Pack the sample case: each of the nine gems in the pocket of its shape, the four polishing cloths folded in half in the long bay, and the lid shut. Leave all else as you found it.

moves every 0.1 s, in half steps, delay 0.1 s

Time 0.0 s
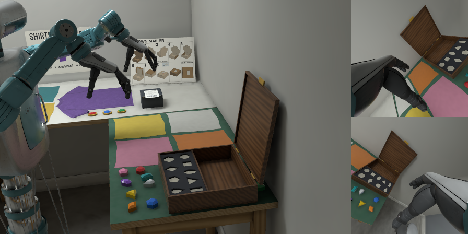C524 R443612546500600500600500498096t515488623i521606624m504606625e376604503 L458627656500600500400500501096t515512623i521394624m504394625e401608715

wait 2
L498500500 B501499501
L496500499 B502498503
L495500497500502500500 B504497504
L495500497 B505496505
L493502496500504500500 B506495507
L491500496500504500500 B507494508
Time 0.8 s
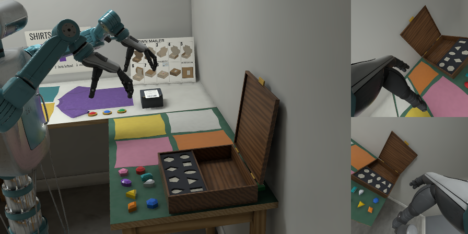C524 R446612546500600500600500500096t515488623i521606624m504606625e380604502 L458627656500600500400500501096t515512623i521394624m504394625e401608715

L488500497500504500500 B507494509
L489500495500504500500 B508493510
L487500495500504500500 B509492511
L485500494500504500500 B510492512
L485500493500506500500 B511491512
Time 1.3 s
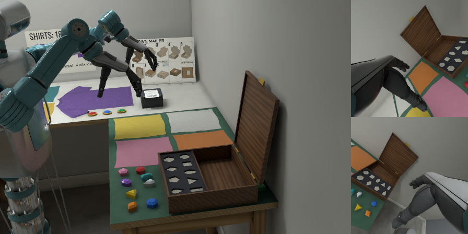C524 R453612547500600500600500504096t515488623i521606624m504606625e389604500 L458627656500600500400500501096t515512623i521394624m504394625e402609715

L483500494500506500500 B512491513
L483500494500506502500 B512490514
L483500494500506502500 B512490514
L481500494500506500500 B513490514
L481500494500506500500 B513490515
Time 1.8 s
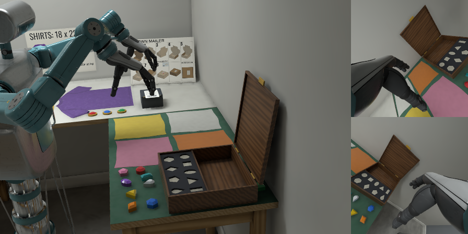C524 R462612548500600500600500508096t515488623i521606624m504606625e400604499 L458627656500600500400500502096t515512623i521394624m504394625e402609715

L483500494500506500500 B513489515
L481500492500506500500 B513489515
L481500492500506500500 B512490514
L481500494500506500500 B512490514
L482500496500506500500 B512490514
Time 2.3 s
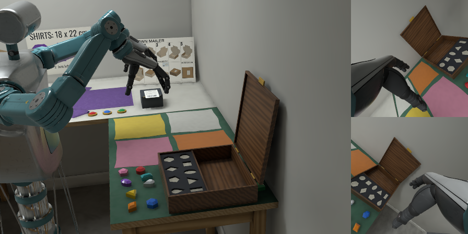C524 R473612551500600500599500514096t515488623i521606624m504606625e414604498 L458627656500600500400500501096t515512623i521394624m504394625e403610715

L483500494500506502500 B512490514
L485500493500506502500 B511491513
L485500494500506500500 B510492512
L484500496500504500500 B510492511
L486500497500504500500 B509493510
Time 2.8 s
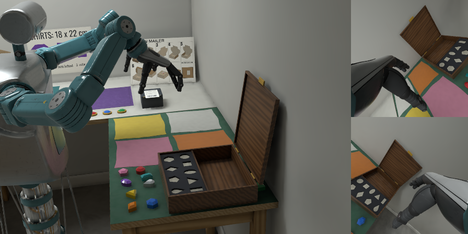C524 R483612553500600500598500519096t515488623i521606624m504606625e426604498 L458627656500600500400500502096t515512623i521394624m504394625e404610716

L489500493 B508493509
L491500496500504500500 B507494508
L490500498 B506495507
L492500498 B505496506
L494500499500502500500 B504497505
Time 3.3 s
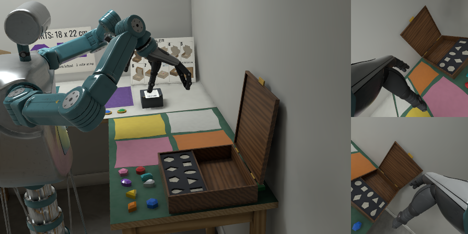C524 R489612555500600500598500522096t515488623i521606624m504606625e434604498 L459627656500600500400500501096t515512623i521394624m504394625e404610716

L496500499 B503498503
L496500499 B501499502
hold
hold
hold
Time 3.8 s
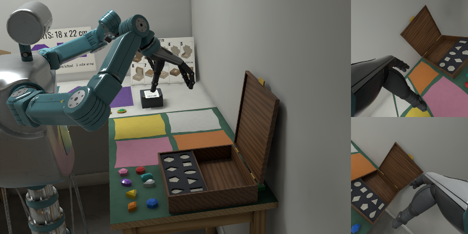C524 R491612556500600500597500523096t515488623i521606624m504606625e437604498 L458627656500600500400500501096t515512623i521394624m504394625e404610716

hold
hold
R500500502502500500500
R498502508505502503500
R494506515511504505500
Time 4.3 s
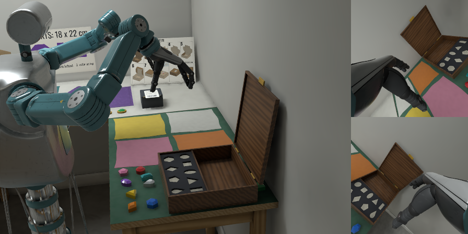C524 R491612557500600501597500523096t515488623i521606624m504606625e437604498 L458627656500600500400500501096t515512623i521394624m504394625e404610716

R493508523517504508500
R489510530520506511500e498502498
R487512538525508514500e500500500
R484510543531510517500e498502498
R481510549536512523500e500508498
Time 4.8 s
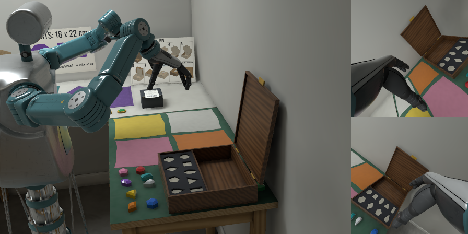C524 R488614565491598519598505518096t515488623i521606624m504606625e437604498 L458627656500600500400500501096t515512623i521394624m504394625e404610716

R475510554541514528500e499510496
R472508557543518535500e497506495
R470502561546522541500e499510496
R467496562548524548500e499514496
R465492562551526555500e499514496
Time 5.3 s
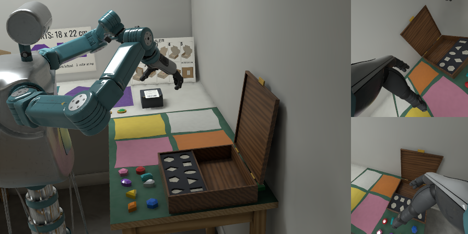C524 R481615582471577557595530509096t515488623i521606624m504606625e437606497 L458627656500600500400500501096t515512623i521394624m504394625e404610716

R464488559551530563500e499514494
R466480558551534571500e499510494
R471476553549536581500e497508493
R479472546547536589500e499514496
R487470540545536597500e499514496
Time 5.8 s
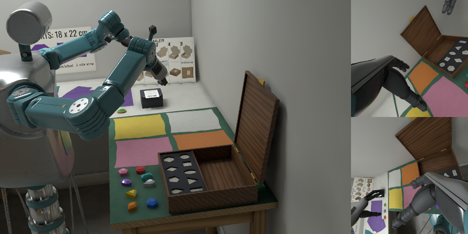C524 R472608598463519591562578510096t515488623i521606624m504606625e437609496 L458627656500600500400500501096t515512623i521394624m504394625e404610716

R494470534543538606500e499516496
R502472527541538614500e495512493
R512478521538536622500e497512495
R521482517536534627500e498512498
R529494515535530631500e500518498
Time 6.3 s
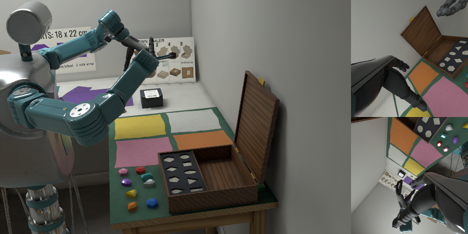C524 R474599606509464593477590537096t515488623i521606624m504606625e436612495 L458627656500600500400500501096t515512623i521394624m504394625e404610716

R536504514537528636500
R539514517535528641500
R542528522536528646500
R540546530537530644500
R537564535535532635500
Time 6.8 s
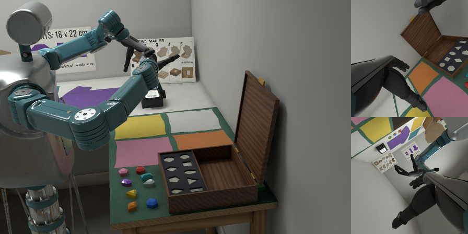C524 R486603610570490571428497570096t515488623i521606624m504606625e437617496 L458627656500600500400500501096t515512623i521394624m504394625e404610716

R526576539528532621500
R514586538520532607500
R502590537513534595500e524516538
R490596533507534586500e524512540
R482598527503534577500e522514540
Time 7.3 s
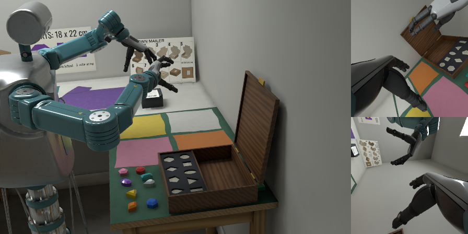C524 R491627619568551553491434575096t515488623i521606624m504606625e443622504 L458627656500600500400500501096t515512623i521394624m504394625e404610716

R471602520498534571500e520518539
R462596512495534565500e518516539
R456594504490534559500e516516539
R451590497487534555500e514516538
R449582490485532548500e512514538
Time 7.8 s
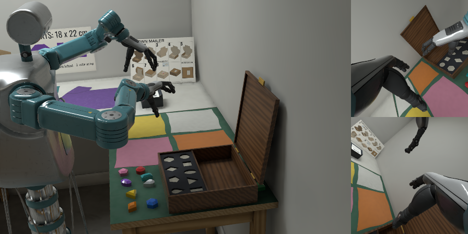C524 R479656622535588531556453568096t515488623i521606624m504606625e449628516 L458627656500600500400500501096t515512623i521394624m504394625e404610716

R448574486484530542500
R449564482484528535500
R451556481483526531500
R454546479482522525500
R458540478483520521500
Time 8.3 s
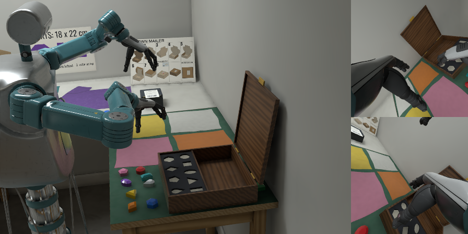C524 R466672617513598514580481556096t515488623i521606624m504606625e451631523 L458627656500600500400500501096t515512623i521394624m504394625e404610716

R464532479486518517500
R469526483489514514500
R477518484490510510500
R482514488490508506500
R488508491493506503500
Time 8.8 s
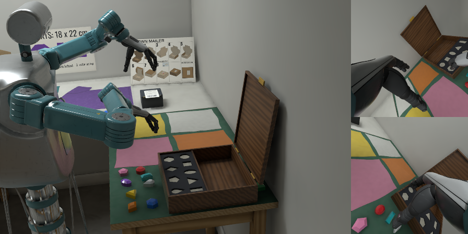C524 R457679612501600502589498546096t515488623i521606624m504606625e451634527 L458627656500600500400500501096t515512623i521394624m504394625e404610716

R493504496
R498502500500500502500
hold
hold
hold
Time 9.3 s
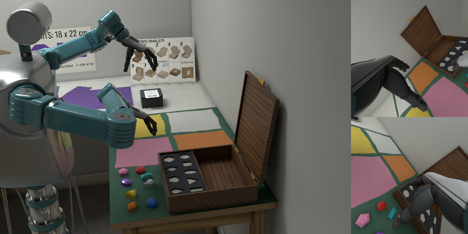C524 R456680611500600500589500545096t515488623i521606624m504606625e452634528 L458627656500600500400500501096t515512623i521394624m504394625e404610716

R500504500
R500510502t500502501i500498501m500497500
R497524503t500508501i500492501m500492500
R497534505t500511501i500489501m500488500e499512506
R497542505t500512500i500487500m500488500
R498546508t500512500i500489500m500488500
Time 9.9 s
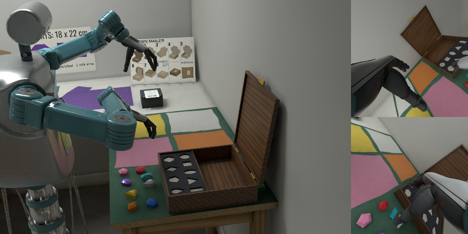C524 R456686612500600500589500545084t515497624i521596626m504597625e451637529 L458627656500600500400500501096t515512623i521394624m504394625e404610716

R496550507t500512500i500489500m500488500
R496550507t500503500i500495500m500493500
R496550507t500509500i500495500m500498500
R496550507t500502500i500498500m500498500
R499550506t500505500i500496500m500495500
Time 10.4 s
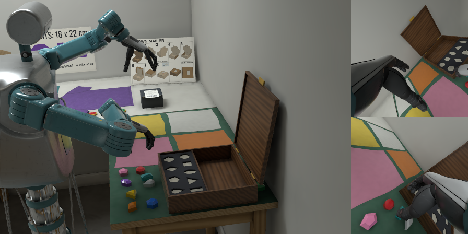C524 R455697614500600500589500545062t515508624i521584625m504585625e450644531 L458627656500600500400500501096t515512623i521394624m504394625e404610716

R496550507t500506500i500496500m500497500e492520508
R497546505t501517498i500489499m500494499
R499538506t500502500i500498500m500499500
R497528503t500496500i500502500
R499516504
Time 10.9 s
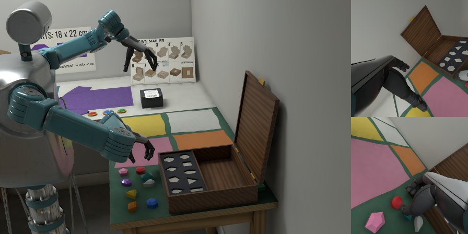C524 R454710616500600500589500545043t516520624i521576625m504580625e447650533 L458627656500600500400500501096t515512623i521394624m504394625e404610716

R500508500
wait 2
R500500500
hold
R500502500
R500506500
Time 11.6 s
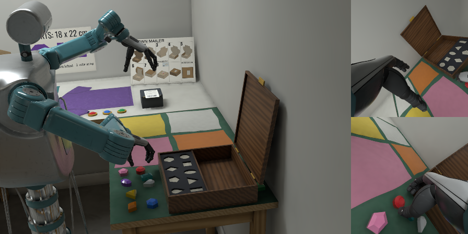C524 R454712616500600500589500545052t515513624i521580625m504580625e447651533 L458627656500600500400500501096t515512623i521394624m504394625e404610716

R500512502500502500500
R500520502
R500524502500502500500
R500528502500504500500
R500526502
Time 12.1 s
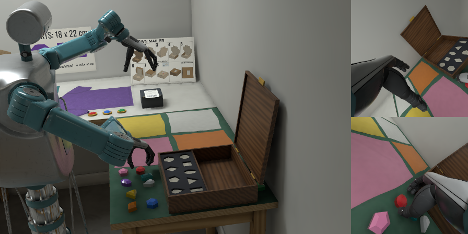C524 R454716616500600500590500544052t515513624i521580625m504580625e446653534 L458627656500600500400500501096t515512623i521394624m504394625e404610716

R500522500
R500518500
R500512500
R500506500
Re503496503
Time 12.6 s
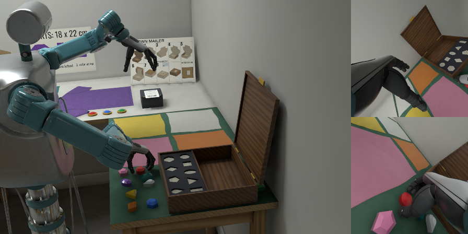C524 R454721616500600500591500542052t515513624i521580625m504580625e444656535 L458627656500600500400500501096t515512623i521394624m504394625e404610716

hold
hold
R500500500t500505500i500495500m500495500
hold
Rt500505500i500495500m500495500
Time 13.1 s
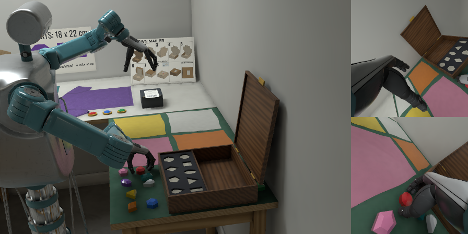C524 R454721616500600500591500543051t515514624i521580625m504580625e445656535 L458627656500600500400500501096t515512623i521394624m504394625e404610716

Rt500504500i500495500m500495500
Rt500504500i500495500m500495500
Ri500495500m500495500
Rt500504500i500495500m500495500
Ri500498500m500495500
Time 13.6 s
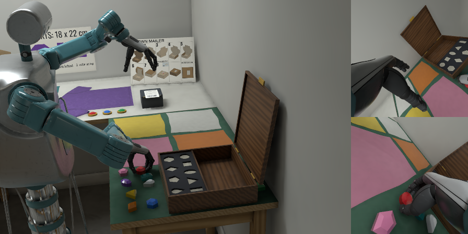C524 R454721616500600500591500542036t516520624i521571625m504571625e445656535 L458627656500600500400500501096t515512623i521394624m504394625e404610716

Rt499500500m500499500
Rt500504499i500497499
Rt500508499i500495499m500498499
Rt501511498i500493499m500497499
hold
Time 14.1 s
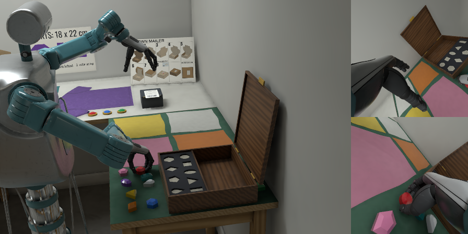C524 R454721616500600500591500542033t515521624i521569625m504569626e445656535 L458627656500600500400500501096t515512623i521394624m504394625e404610716

Rt501511498i500493498m500495498
hold
Ri499493498m500495499
Rm500496499
hold
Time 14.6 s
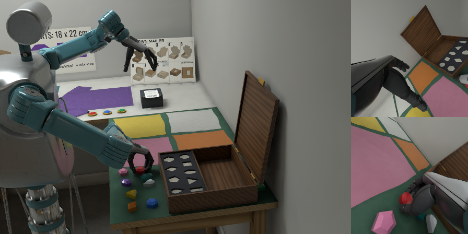C524 R454721616500600500591500542032t515522624i521569625m504569625e445656535 L458627656500600500400500501096t515512623i521394624m504394625e404610716

hold
R500496500
R500490500
R500480500
R502472500
R504462501
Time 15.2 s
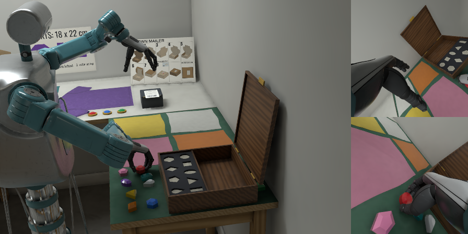C524 R454719616500600500591500542032t515522624i521569625m504569625e445655535 L458627656500600500400500501096t515512623i521394624m504394625e404610716

R506452501500498500500
R512444501500496500500e516466493
R518440500500494500500e518458494
R528440502500492500500
R538448503500492500500
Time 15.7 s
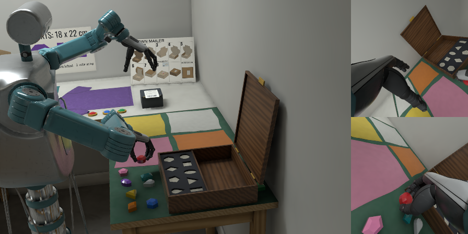C524 R457705616500600500589500545032t515522624i521569625m504569625e449646533 L458627656500600500400500501096t515512623i521394624m504394625e404610716

R552460504500492500500
R565476505500490500500
R577488505500490500500
R583496505500490500500e506478499
R587498506500490500500e507478506
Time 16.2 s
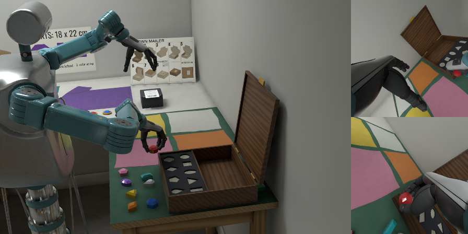C524 R471698617500600500585500552032t515522624i521569625m504569625e451640531 L458627656500600500400500501096t515512623i521394624m504394625e404610716

R585500505500488500500e506484512
R577502505500490498500e505490515
R569506504500492498500
R552510504502494500500
R538514503502496500500
